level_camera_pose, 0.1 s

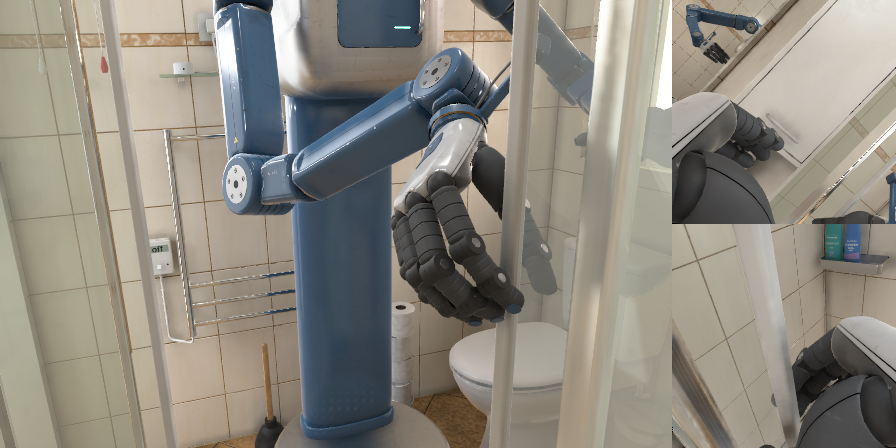R 163 183 425, 41 75 -52, -78 0 -62, 42, tips 22 36 177, 30 99 178, 6 99 178, -18 99 173, -39 102 155. L 451 86 759, -86 5 -51, -49 20 85, 136, tips 21 15 175, 30 -148 177, 6 -149 178, -18 -150 173, -40 -147 146. Camera 1314, -1 27 96, 100 4 0
R541546356541575448422500438042t500500500i500500500m500500500r500500500l500500500 L613521440414505449451520585136t500500500i500500500m500500500r500500500l500500500

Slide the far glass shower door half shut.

R541546356541575448422500438038i500496500m500498500r500497500l500496500
